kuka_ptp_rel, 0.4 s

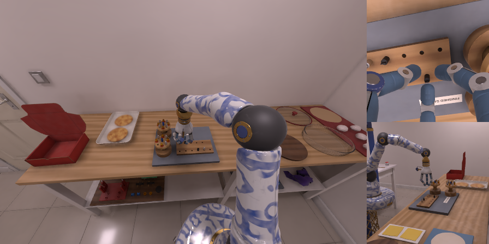R joints -8 25 27 94 -13 63 -23, 476 229 142, 1 1 -100, 47 88 1, 19, tips 0 -18 146, 15 9 147, -15 9 147. Torso joints 514. Base. Camera 23 164 686, 74 11 -66, 15 -99 0

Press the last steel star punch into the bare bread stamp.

PTP_REL {A1 10.74, A2 0.76, A3 0.10, A4 5.04, A5 -0.85, A6 -5.53, A7 -20.96}
GRIP(19.2)
